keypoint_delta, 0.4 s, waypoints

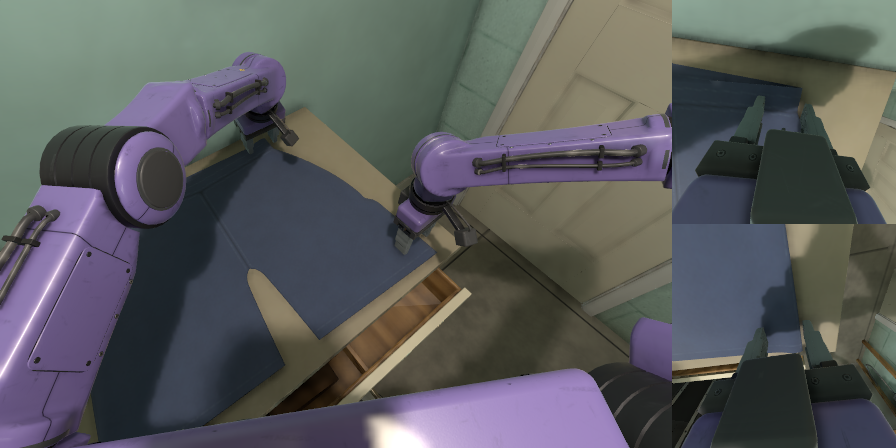R 151 553 316, 0 100 0, 76 1 65, 52. L -177 540 568, -20 94 27, 81 0 59, 53. Base. Head -8 58. Camera 1401, 0 85 53, 100 0 0

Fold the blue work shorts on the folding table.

R499514499500499501500499501 L498517503500499501500499501
